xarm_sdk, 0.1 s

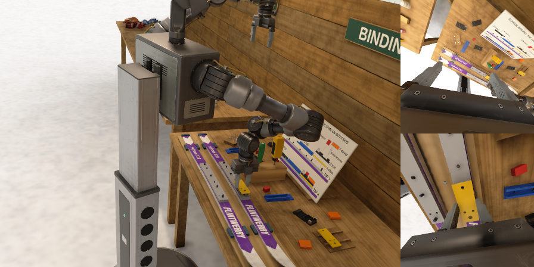R 276 -242 900, 0 0 -100, 95 -31 0, 39. L 600 105 1430, 0 0 -100, 0 -100 0, 110. Base. Camera -748 -1282 1836, 54 72 -44, 82 -56 8
right.set_servo_cartesian([276.5, -241.7, 900.3, 179.8, 0.2, 72.1])
right.set_gripper_position(300)
left.set_servo_cartesian([600.1, 104.7, 1429.7, -180.0, 0.0, 0.0])
left.set_gripper_position(850)
base.move(0.0, 0.0, 0.0)

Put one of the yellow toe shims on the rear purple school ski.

right.set_servo_cartesian([276.7, -241.8, 896.9, 179.8, 0.2, 71.6])
right.set_gripper_position(239)
left.set_servo_cartesian([600.2, 105.2, 1429.6, -180.0, 0.0, 0.0])
